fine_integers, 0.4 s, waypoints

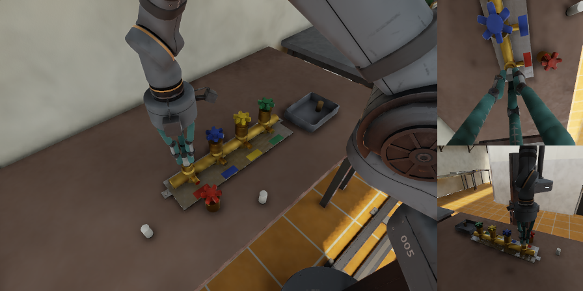R 512 -273 103, 1 0 -100, -96 28 -1, 18. Base. Camera 364 92 552, 10 -67 -74, -99 -9 -6
51179,-27254,10274,-18821,25127,-104,1798,0,0,0

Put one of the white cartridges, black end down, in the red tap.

51192,-27249,8815,-18825,25147,-47,17,-9,-10,0
